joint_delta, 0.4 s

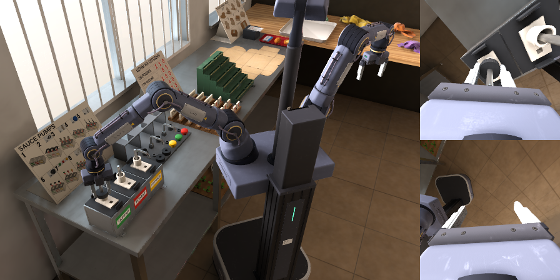R joints 42 -6 -20 87 -11 80 -62, 181 -566 377, 0 0 -100, 0 -100 0, 110. L joints 94 34 -4 64 5 63 -94, 1 749 164, -1 0 -100, 8 -100 0, 44. Torso joints 579. Base. Camera -1102 655 1232, 75 -24 -62, -30 -95 0

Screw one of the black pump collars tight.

L552499590502442496076488 B500500500
